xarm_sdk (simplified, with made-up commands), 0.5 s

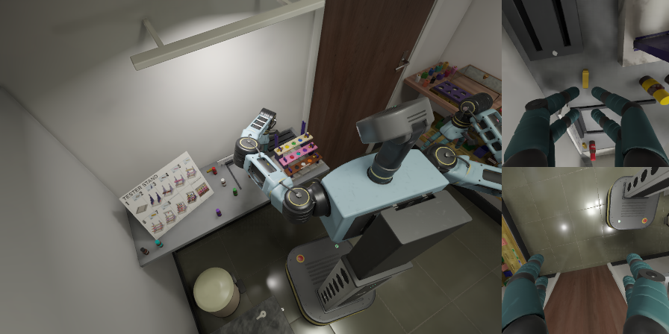R 193 -452 215, 0 0 -100, 2 100 0, 112, tips 19 -66 131, 19 66 131, -19 66 131, -19 -66 131. L 574 219 48, -1 26 -96, -100 -2 0, 16, tips 19 16 131, 19 -16 131, -19 -17 131, -19 16 131. Base. Camera -241 421 1061, 58 -11 -81, -29 -95 -8
right.set_servo_cartesian([192.9, -452.5, 214.6, 179.7, 0.1, 179.1])
right.set_gripper_position(850)
right.move_thumb(18.6, -65.9, 131.1)
right.move_index(18.6, 65.8, 131.2)
right.move_middle(-18.6, 65.7, 131.2)
right.move_ring(-18.6, -65.8, 131.2)
left.set_servo_cartesian([574.2, 219.0, 48.0, 180.0, 15.2, -88.7])
left.set_gripper_position(120)
left.move_thumb(18.6, 16.0, 131.3)
left.move_index(18.6, -15.9, 130.8)
left.move_middle(-18.6, -16.6, 130.9)
left.move_ring(-18.6, 16.4, 131.3)
base.move(0.0, 0.0, 0.0)

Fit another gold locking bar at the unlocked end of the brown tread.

right.set_servo_cartesian([193.1, -452.7, 214.5, 179.8, 0.1, 179.1])
right.move_thumb(18.6, -65.8, 131.2)
right.move_index(18.6, 65.7, 131.2)
right.move_ring(-18.6, -65.7, 131.2)
left.set_servo_cartesian([574.9, 217.8, 23.2, 180.1, 15.2, -88.7])
left.set_gripper_position(123)
left.move_index(18.6, -15.2, 130.7)
left.move_middle(-18.6, -16.6, 130.8)
left.move_ring(-18.6, 16.1, 131.1)
